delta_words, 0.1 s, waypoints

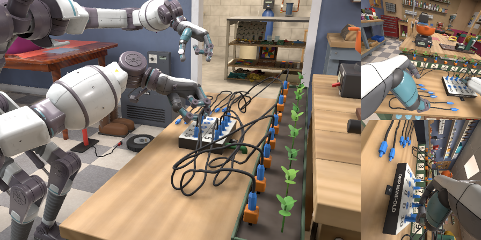R 65 329 852, 55 59 -59, 80 -15 58, 0, tips 24 42 134, 28 68 136, 9 56 78. L 58 217 1207, -6 76 -64, -100 0 9, 50, tips 21 -9 153, 21 -106 154, 8 -54 93. Base. Camera 409, 0 37 93, 100 0 0

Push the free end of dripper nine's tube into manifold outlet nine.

R left 1 down 2 tipnear 5 ccw 1 tipright 1t501508497i501493496m500499501 L right 0 close 1t501499499i500500500m500500500 B500500500
